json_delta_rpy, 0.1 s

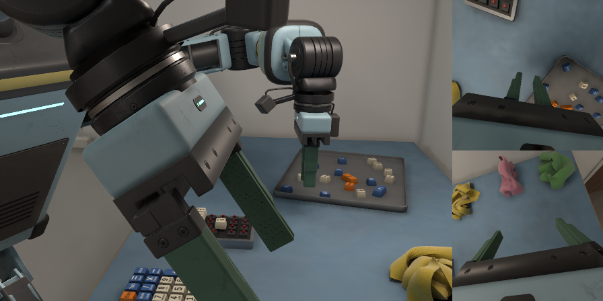R 690 -207 209, 52 22 -83, 39 -92 0, 110. L 499 336 70, 0 -1 -100, -50 87 -1, 24. Base. Camera 805 -443 363, -50 82 -28, 85 52 1

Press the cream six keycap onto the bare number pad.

{"left": {"position": {"x": 11.2, "y": 22.8, "z": -3.6}, "rotation": {"roll": 0.1, "pitch": 0.2, "yaw": 0.4}}}
